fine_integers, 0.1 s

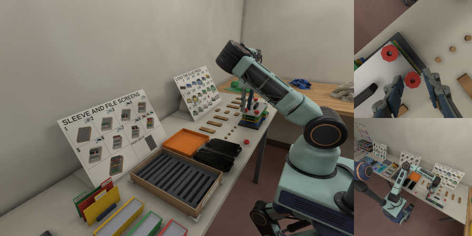R 361 -328 933, 0 0 -100, 39 92 0, 38. Base. Camera 81 680 1360, 55 -71 -44, -80 -59 -5
36139,-32776,93312,6236,30743,-59,3845,0,0,0

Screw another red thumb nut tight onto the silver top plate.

36138,-32776,93312,5699,30847,-58,3843,0,8,-1
